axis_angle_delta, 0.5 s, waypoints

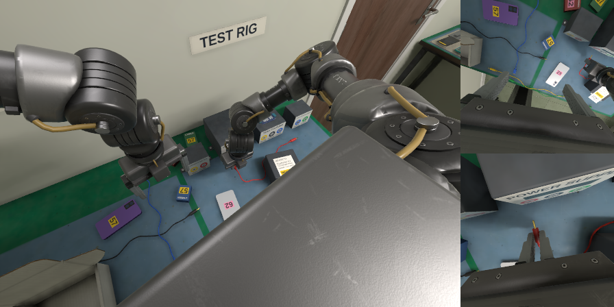R 422 -313 48, 16 -3 -99, -16 -99 0, 11. L 383 -55 309, 0 0 -100, 0 -100 0, 110. Base. Camera 105 -44 771, 43 -34 -84, -62 -79 0

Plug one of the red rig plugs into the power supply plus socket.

right position: 1.5 -0.2 -0.4; rotation: -0.27 -0.96 0.04 0.1; gripper: 0.0
left position: 0.0 0.0 0.0
base: 0.0 0.0 0.0
